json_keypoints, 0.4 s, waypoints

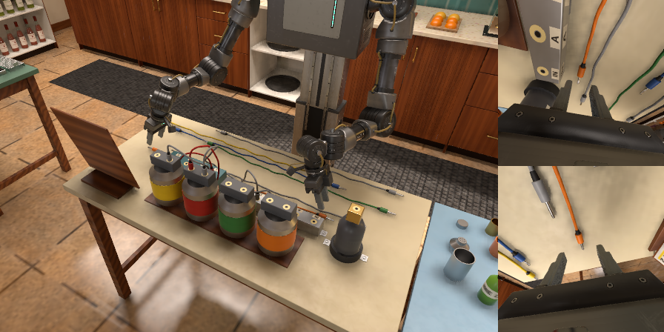R 481 -502 74, 1 -36 -93, 100 -3 2, 57. L 484 241 72, 2 33 -94, -100 0 -2, 33. Base. Camera 1361 451 935, -67 -38 -63, -50 87 0
{"right": {"points": [480.2, -458.9, 186.1, 442.6, -500.6, 73.2, 519.7, -502.5, 74.6]}, "left": {"points": [481.7, 201.2, 184.8, 457.0, 241.0, 71.1, 510.5, 240.7, 72.0]}, "base": [0.0, 0.0, 0.000]}

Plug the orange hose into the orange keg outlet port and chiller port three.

{"right": {"points": [480.5, -459.6, 165.9, 441.4, -503.7, 54.5, 518.5, -504.3, 54.4]}, "left": {"points": [485.6, 202.4, 166.3, 459.0, 245.6, 54.3, 512.5, 245.2, 54.2]}}
